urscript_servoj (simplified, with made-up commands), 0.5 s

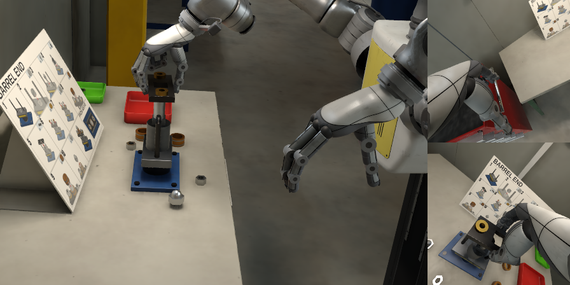R joints 109 53 -90 121 71 -75 98, 622 -46 216, 0 0 -100, 100 -2 0, 50, tips 13 17 134, 26 83 136, 7 83 135, -11 47 60. L joints -8 88 54 123 95 -98 30, 418 532 318, 0 0 -100, -100 0 0, 104, tips 9 10 133, 25 -112 135, 7 -113 135, -11 -113 131. Torso joints 589. Base. Camera 725 1293 750, -16 -88 -44, -99 13 8
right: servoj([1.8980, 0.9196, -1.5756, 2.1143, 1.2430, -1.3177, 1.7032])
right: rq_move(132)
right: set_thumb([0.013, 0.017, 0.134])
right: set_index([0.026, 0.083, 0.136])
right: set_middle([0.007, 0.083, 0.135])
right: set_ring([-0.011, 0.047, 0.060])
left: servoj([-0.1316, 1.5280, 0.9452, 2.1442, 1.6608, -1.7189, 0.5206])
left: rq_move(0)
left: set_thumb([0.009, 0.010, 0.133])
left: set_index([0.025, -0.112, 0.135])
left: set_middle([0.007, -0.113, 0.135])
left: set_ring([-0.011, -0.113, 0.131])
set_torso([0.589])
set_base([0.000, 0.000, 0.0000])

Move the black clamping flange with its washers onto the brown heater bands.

right: servoj([1.8064, 1.2061, -1.5468, 2.2084, 1.2786, -1.0406, 1.1803])
right: rq_move(168)
right: set_thumb([0.015, 0.046, 0.127])
right: set_index([0.024, 0.068, 0.133])
right: set_middle([0.007, 0.068, 0.131])
left: servoj([-0.1325, 1.5250, 0.9457, 2.1444, 1.6592, -1.7192, 0.5185])
set_base([0.000, 0.000, 0.0003])
